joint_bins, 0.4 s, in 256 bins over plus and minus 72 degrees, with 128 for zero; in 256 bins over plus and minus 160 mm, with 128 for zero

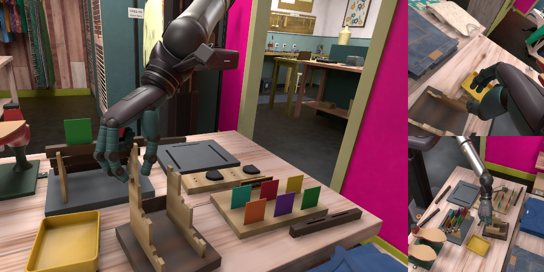R joints 23 81 -34 35 5 37 67, 691 -475 148, 22 -3 -98, 7 -100 5, 23, tips 15 28 124, 23 66 125, 6 66 125, -10 40 66, -21 39 60. Torso joints 811. Base. Camera 1051 -581 355, -78 51 -36, 52 85 6

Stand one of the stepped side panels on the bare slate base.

128 133 127 125 128 126 131 34 128 132 128 128 123 128 128 123 128 128 128 128 128 128 128 128 128 128 128
